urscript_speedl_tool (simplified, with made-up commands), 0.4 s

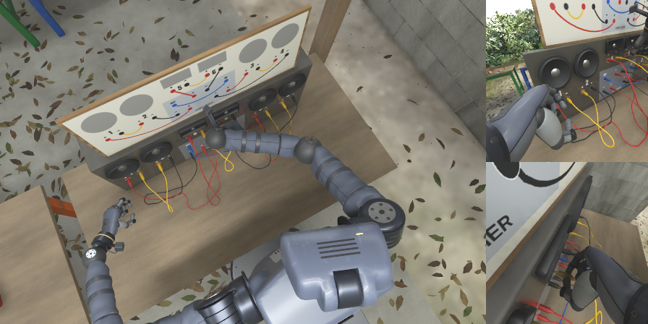R -77 1125 473, -35 90 27, 87 21 45, 0, tips 17 36 106, 18 56 108, 6 45 63, -10 43 56, -22 41 51. L -422 1149 155, 43 81 40, 27 31 -91, 11, tips 17 -28 106, 17 -66 108, 6 -44 74, -10 -40 66, -21 -39 59. Base. Camera 1355, 0 96 29, 100 0 0

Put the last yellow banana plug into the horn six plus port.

right: speedl(in_tool([0.022, -0.001, 0.007, 0.00, 0.05, -0.01]), a=5)
right: rq_move(255)
right: set_thumb([0.000, 0.000, 0.000])
right: set_index([0.000, 0.000, 0.000])
right: set_middle([0.000, 0.000, 0.000])
right: set_ring([0.000, 0.000, 0.000])
right: set_little([0.000, 0.000, 0.000])
left: speedl(in_tool([0.000, 0.000, 0.000, 0.00, 0.00, 0.00]), a=5)
left: rq_move(225)
left: set_thumb([0.000, 0.000, 0.000])
left: set_index([0.000, 0.000, 0.000])
left: set_middle([0.000, 0.000, 0.000])
left: set_ring([0.000, 0.000, 0.000])
left: set_little([0.000, 0.000, 0.000])
set_base([0.000, 0.000, 0.000])
